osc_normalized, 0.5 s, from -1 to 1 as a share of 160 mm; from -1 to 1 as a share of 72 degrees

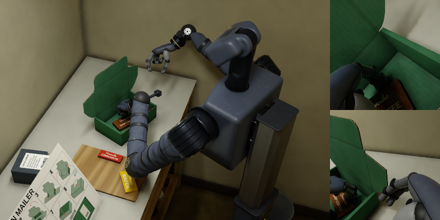R 576 -220 175, -26 59 -77, 91 41 0, 42, tips 15 18 124, 24 75 126, 6 76 126, -10 41 66, -21 40 59. L 558 -24 20, 0 0 -100, -97 22 0, 70, tips 15 -4 124, 24 -89 125, 6 -89 125, -10 -41 64, -21 -40 58. Base. Camera -499 1075 1486, 45 -58 -68, -76 -64 4

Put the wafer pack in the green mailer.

[0.000, 0.000, 0.000, 0.000, 0.000, 0.000, 0.12, 0.000, 0.000, 0.000, 0.000, 0.000, 0.000, 0.000, 0.000, 0.000, 0.000, 0.000, 0.000, 0.000, 0.000, 0.000, -0.016, 0.046, 0.301, 0.000, 0.000, 0.004, -0.50, 0.001, 0.007, 0.000, 0.000, 0.000, 0.000, 0.000, -0.007, 0.000, 0.000, 0.009, 0.008, 0.001, 0.006, 0.011, 0.000, 0.000, 0.000]
